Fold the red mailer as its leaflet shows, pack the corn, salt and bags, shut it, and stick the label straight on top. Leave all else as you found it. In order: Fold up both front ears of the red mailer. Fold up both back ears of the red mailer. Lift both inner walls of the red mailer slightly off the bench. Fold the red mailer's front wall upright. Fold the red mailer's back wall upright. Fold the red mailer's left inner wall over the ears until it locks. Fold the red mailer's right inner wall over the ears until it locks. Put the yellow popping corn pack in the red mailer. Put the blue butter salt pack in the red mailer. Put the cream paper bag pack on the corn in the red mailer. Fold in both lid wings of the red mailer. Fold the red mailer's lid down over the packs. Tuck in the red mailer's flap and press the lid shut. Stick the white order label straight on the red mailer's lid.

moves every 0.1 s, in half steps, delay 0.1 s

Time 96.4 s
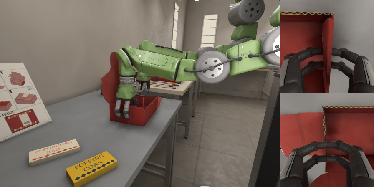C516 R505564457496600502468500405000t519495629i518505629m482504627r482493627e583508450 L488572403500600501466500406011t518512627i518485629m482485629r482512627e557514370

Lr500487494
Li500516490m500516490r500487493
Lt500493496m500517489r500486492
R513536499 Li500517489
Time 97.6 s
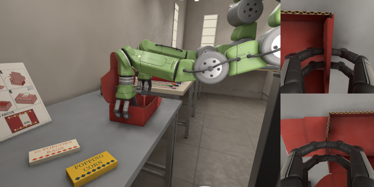C516 R508561459500600500466500406000t518491629i518506628m482507629r482493628e585506451 L487573403500600500466500406009t518511627i518487628m482486629r482512626e557514370

R519466548491500504500m500514501r500486501
R528484573487500506500t500496500
R531506580486500504500 L503500501t500489494i500522483
R530524578488500503500i500501500
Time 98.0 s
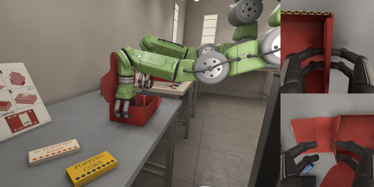C516 R511555468497600494467494406042t518470631i518529630m482529631r482471630e587503455 L487573403500600500466500406008t518511627i518487628m482487629r482511626e557514370

R529532575491500504500
R527540571493500503500
R526548567493500503500
R520540550
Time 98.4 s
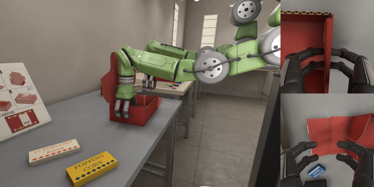C516 R517561485495599486467485407043t518470631i518530630m482530631r482470630e590507462 L487573403500600500466500406008t518511627i518487628m482487629r482511626e557514370

R512520523
hold
Lt500490495m500523482
R501498497500502500500
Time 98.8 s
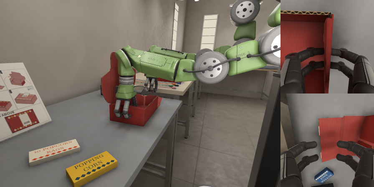C516 R519567491494599484467483407043t518470631i518530630m482530631r482470630e591509464 L487573403500600500466500406008t518511627i518487628m482487629r482511626e557514370

hold
R500500500500500500500
hold
hold
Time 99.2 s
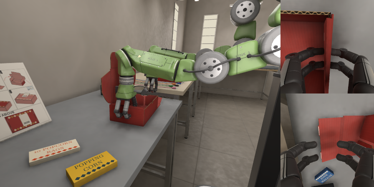C516 R519567491494599484466483407043t518470631i518530630m482530631r482470630e591509464 L487573403500600500466500406008t518511627i518487628m482487629r482511626e557514370

hold
R503498497
R502496495
hold
hold
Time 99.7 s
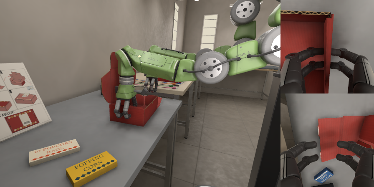C516 R519566491494599484467483407043t518470631i518530630m482530631r482470630e591509464 L487573403500600500466500406008t518511627i518487628m482487629r482511626e557514370

Li500522482m500523481r500482490
hold
R502500495
R493508470
R482518445
R475522430500502500500
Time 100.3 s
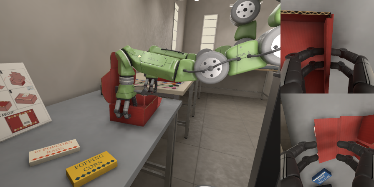C516 R518568487494599484467483407043t518470631i518530630m482530631r482470630e591509463 L487573403500600500466500406008t518511627i518487628m482487629r482511626e557514370

R475522430
R484514448
R493506470
hold
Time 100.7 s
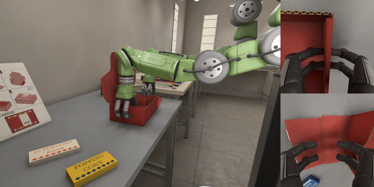C516 R514572475494599484466483408043t518470631i518530630m482530631r482470630e590511459 L487573403500600500466500406008t518511627i518487628m482487629r482511626e557514370

R503496507
R514488537
R527484565 Lt500491496i500522481m500523480r500482491
R531486574
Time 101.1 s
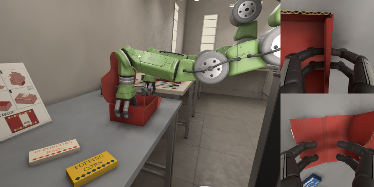C516 R515570479494599484466483408043t518470631i518530630m482530631r482470630e590511459 L487573403500600500466500406008t518511627i518487628m482487629r482511626e557514370

R526488569
R517492543
R508496514
hold
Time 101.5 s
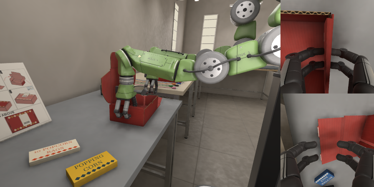C516 R520569491494598483466482408043t518470631i518530630m482530631r482470630e591509464 L487573403500600500466500406008t518511627i518487628m482487629r482511626e557514370

hold
R501528497
R502556499
R502554499
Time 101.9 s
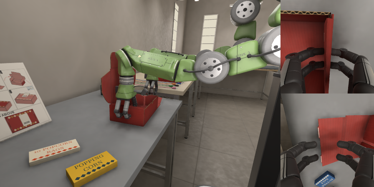C516 R520573491494599484466483408043t518470631i518530630m482530631r482470630e591510464 L487573403500600500466500406008t518511627i518487628m482487629r482511626e557514370

R501532497
R498514490
R498502486
R495498478
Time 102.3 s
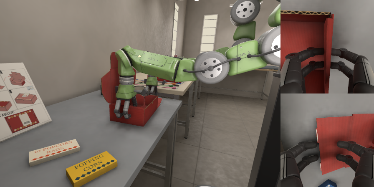C516 R519579490494599484466483408043t518470630i518530630m482530631r482470630e591513464 L487573403500600500466500406008t518511627i518487628m482487629r482511626e557514370

R492494473 Li500522480r500482492
R491480469496500502500
R491464469491500504500
R489454470487500506500
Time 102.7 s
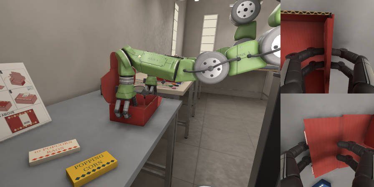C516 R517576484493598482466481408043t518470631i518530630m482530631r482470630e591513462 L487573403500600500466500406008t518511627i518487628m482487628r482511627e557514370

R491450469487500506500
R490448467486500504500
R488446464486500504500
R486448458490500502500
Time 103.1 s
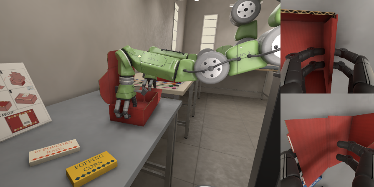C516 R515566478490596473467471410044t518470631i518530630m482530631r482470630e591509462 L487573403500600500466500406008t518512628i518488627m482488628r482512627e557514370

R483452453493498503500 Li500521483r500481490
R482458445i500497499m500497499r500504499
R480464441t500505499i500493498m500493498r500509498 Lt500488494i500519485m500520483r500480489
R477470434t500509498i500489496m500489496r500514496 Lt500487493m500518485r500479488
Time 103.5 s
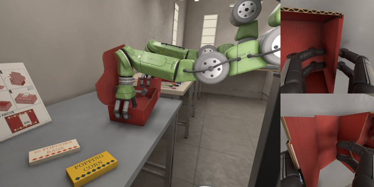C516 R512556469488595470468468411047t518465631i518528630m482528630r482466631e591505460 L487573402500600500466500406007t518514629i518491625m482491625r482514629e557514370

R474476426499500498500i500492497 Lt500485489i500515491m500515491r500477483
R473492424504500498500t500508498i500497500m500497500r500511498
R474504433505500498500t500498501i500509503m500509503r500495502 Lt501487491i500516490m500517490r500479485
R478514435507500497500t500496501r500492503
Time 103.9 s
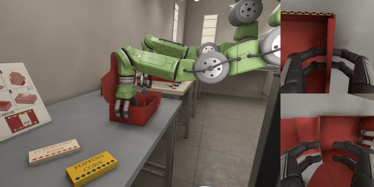C516 R506552454490595472467470410030t518474629i518520628m482520628r482478628e588502456 L487572403500600500466500406005t518513628i518492625m482491625r482513628e557514370

R479520439510500498500i500508502
R484532448514500496500m500504501
R487532460517502495500m500501500 Lt499487492i500516489m500517489
R494482481512500497500t500497500i500503500m500503500r500497500
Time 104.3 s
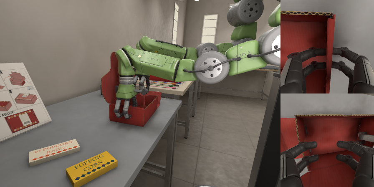C516 R502558442493598480466479408043t518470630i518529630m482529630r482471630e584503450 L487572403500600500466500406005t520513628i518492625m482492625r482513629e557514370

R502428504t500500501i500501500m500501500r500499500
R513414529 Li500517488m500517488
R523432551t500501500
R529460575
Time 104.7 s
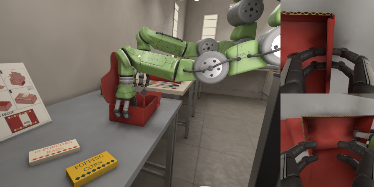C516 R503545445494598484466483407044t518470631i518531630m482531630r482469630e583498449 L487572403500600500466500406005t519513628i518492625m482491625r482513629e557514370

R534484592e516500530 Le500500500
R538494599e518506531
R539498598
R539498598 Lt499488493i500517487m500517487r500479486
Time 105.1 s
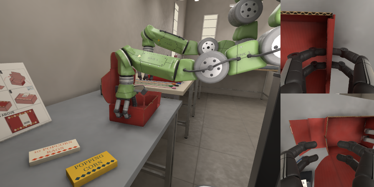C516 R510542465493598483466482408044t518470631i518531630m482530630r482470630e587497455 L487572403500600500466500406005t519513628i518492625m482491625r482513629e557514370

R539506597
R538520595
R533532584
R521524552
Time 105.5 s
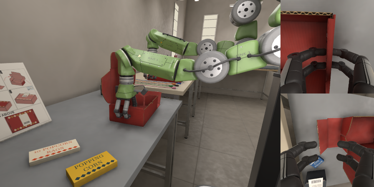C516 R518545485494598483466482408044t518470631i518531630m482530630r482470630e590497462 L487572403500600500466500406005t517513629i518492625m482492625r482513629e557514370

hold
hold
hold
Lt501488493i500517486m500518486r500480487
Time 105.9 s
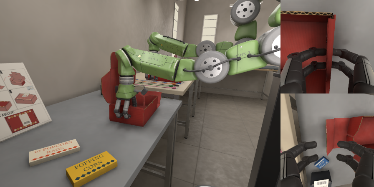C516 R519547490494598484467482407044t518470631i518531630m482530630r482470630e590499464 L487572403500600500466500406005t517513629i518492625m482491625r482513629e557514370

R499500492502502499500
R486512458505500498500
R471524421511500495500
R465528402515500495500
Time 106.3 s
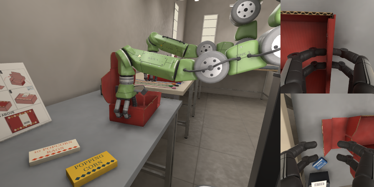C516 R517549484495599486466486407044t518470631i518531630m482530630r482470630e590500463 L487572403500600500466500406005t518513629i518492625m482492625r482513629e557514370

R464528400515500495500
R465532402514500496500
R467536407512500497500
R478552435508500499500 Lt500489494i500518485m500518485r500480488
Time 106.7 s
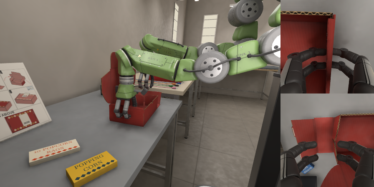C516 R509556464499600498465497406044t518470631i518531630m482530630r482470630e586502454 L487572403500600500466500406005t518513629i518492625m482492625r482513629e557514370

R489566465504500498500
R496558480
R496536480
R492516477
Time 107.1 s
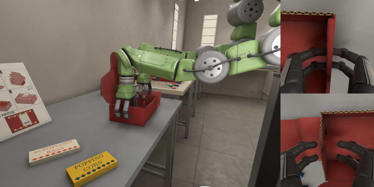C516 R507568456501600501465501406044t518470631i518531630m482530630r482470630e584506450 L487572403500600500466500406005t518513629i518492625m482492625r482513629e557514370

R491504475
R497498488
R503492503
R510478517 Lt500489495i500518484m500518484r500480489
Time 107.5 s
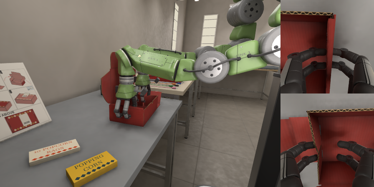C516 R505569452500600500465501406044t518470631i518531630m482530630r482470630e582507449 L487572403500600500466500406005t518513629i518492625m482492625r482513629e557514370

R512462527
R517446543496500502500
R523442557491500504500
R530458578485500505500
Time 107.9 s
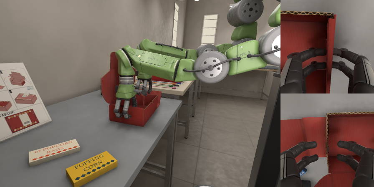C516 R508560460499600498466498406044t518470631i518531630m482530630r482470630e585504451 L487572403500600500466500406005t518513629i518492625m482492625r482513629e557514370

R537482593479500507500
R538508599475500509500
R536528591474500510500
R524552564477500508500 Lt500490495i500518483m500519483
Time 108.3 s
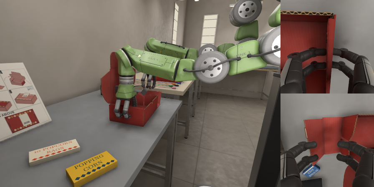C516 R515558479493598482466481408044t518470631i518531630m482530630r482470630e590504459 L487572403500600500466500406005t518513629i518492625m482492625r482513629e557514370

R515566535484500507500
R506544513491500504500
R503514501
hold
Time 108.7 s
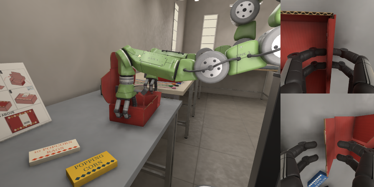C516 R518568486489595470467469411044t518470631i518531630m482530630r482470630e591508465 L487572403500600500466500406005t518513629i518492625m482492625r482513629e557514370

Lt500490496i500518482m500519482r500481490
R500502496
R493524479
R486544458
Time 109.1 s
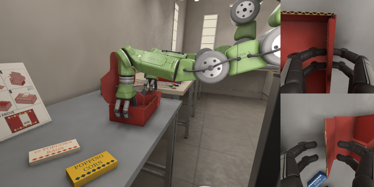C516 R517569485489595471467469411044t518470631i518531630m482530630r482470630e591508465 L487572403500600500466500406005t518513629i518492625m482492625r482513629e557514370

R484530448
R484500448
R487474462498500501500
R493462475496500502500
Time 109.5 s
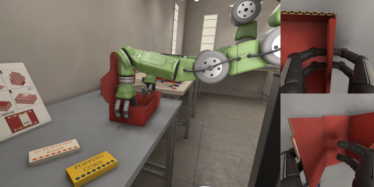C516 R514573475489595471467469411044t518470631i518531630m482530630r482470630e591511461 L487572403500600500466500406005t518513629i518492625m482492625r482513629e557514370

R492456477496500502500
R490454472496500502500
R488454464t500501500r500501500
R488456457
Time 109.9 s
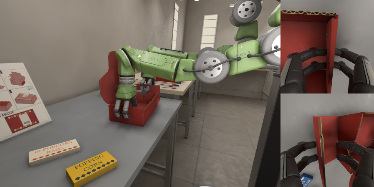C516 R512564469488594469467467411046t518468631i518531630m482530630r482469630e591507460 L487572403500600500466500406005t518513629i518492624m482492624r482513629e557514370

R485458452498500501500i500496499m500496499r500504499
R481462447t500504499i500494498m500494498r500506498
R477472438502500499500
R475486430505500498500t500504499i500495499m500495499r500506499 Li500518482m500518482r500481491
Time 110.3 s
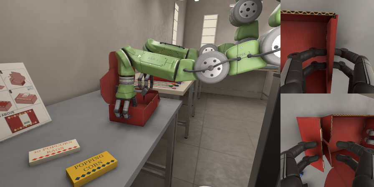C516 R508555459488594469467467411040t518470630i518527629m482526629r482472629e590504457 L487572403500600500466500406005t518513629i518492624m482492624r482513629e557514370

R475498430509500496500t500504499i500498500m500498500r500503500
R476508432511500495500t500498501i500505502m500505502r500495502
R479524439517500495500t500497501r500494502
R484528450519500494500
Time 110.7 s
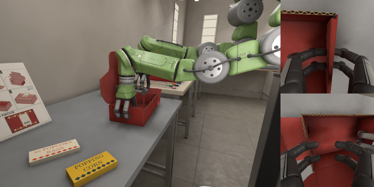C516 R502556444491597476467475409038t518472630i518526630m482526630r482474630e585502452 L487572403499600500466500406005t518513629i518492624m482492624r482513629e557514370

R491480475512500497500t500497500i500504500m500505500r500496500
R503428501t500499500i500501500m500501500r500499500
R514414531500500500500
R524432553t500501500
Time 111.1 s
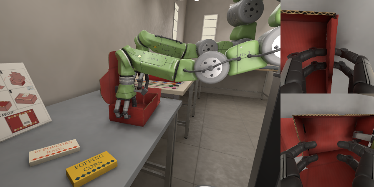C516 R502547443494598484466483408045t518469631i518530630m482530630r482469631e582497449 L487572403500600500466500406005t518513629i518492624m482492624r482513629e557514370

R530460577
R535482594 Lt500490496i500518481m500519481r500481492
R539494598
R539498598
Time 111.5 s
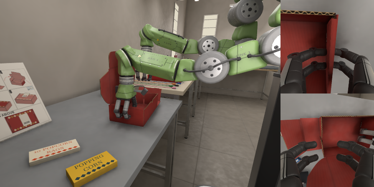C516 R508542458494598483466482408044t518470631i518530630m482530630r482470631e585495453 L487572403500600500466500406005t518513629i518492624m482492624r482513629e557514370

R539500598
R539506598
R536520596
R533532584
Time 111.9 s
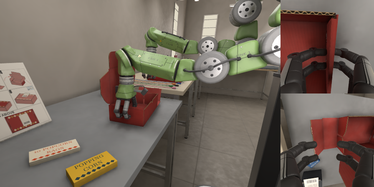C516 R516543480494598483466482408044t518470631i518530630m482530630r482470631e589495460 L487572403500600500466500406005t518513629i518492624m482492624r482513629e557514370

R521524552
hold
hold
hold
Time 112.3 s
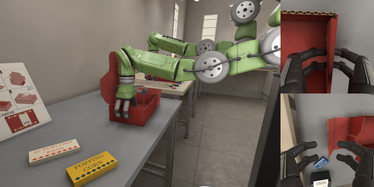C516 R519547489494598483466482408044t518470631i518530630m482530630r482470631e590497464 L487572403499600500466500406005t518513629i518492624m482492624r482513629e557514370

hold
Lt500493498i500515486m500515486r500486495
Lt500498500i500506496m500506496r500495499
Lt500501500i500499500m500500501r500499500
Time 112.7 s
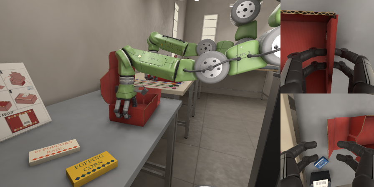C516 R519547489494598484466483408044t518470631i518530630m482530630r482470631e590497464 L487572403500600500466500406005t518513629i518492624m482492624r482513629e557514370

Lm500499500r500501500
Lt500502500i500499500m500499500r500502500
hold
L501502497501500502500
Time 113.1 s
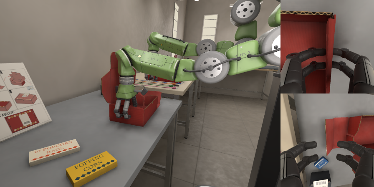C516 R519547489494598484466483408044t518470631i518530630m482530630r482470631e590497464 L487573403500600500466500406009t518515630i518490625m482490625r482515629e557514370

L498500496507500516500
L498500496513500534500
R504498498 L498500496517500543500m500500499
L498500496518500545500
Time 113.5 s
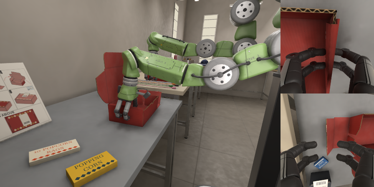C516 R519547489494598484466483408044t518470631i518530630m482530630r482470631e590497464 L486573403480598508466501406010t518516630i518490625m482490625r482516629e568521365

L498500496517500547500
L497502499517500547500i500500499
L497502499516500545500r500499500
L497504499514500542500t500499501i500494506m500496506r500501501
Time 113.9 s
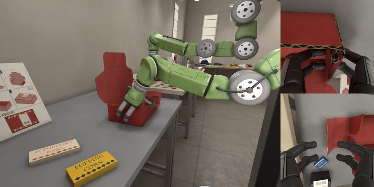C516 R519547489494598484466483408044t518470631i518530630m482530630r482470631e590497464 L485573404450585519466501406011t518516630i518489624m482490624r482516629e584529358

L500506500510500528500i500494506m500498506
L500506500m500499505
L500510500i500498502m500503502
L500516500t500498500i500501500m500501500r500499500
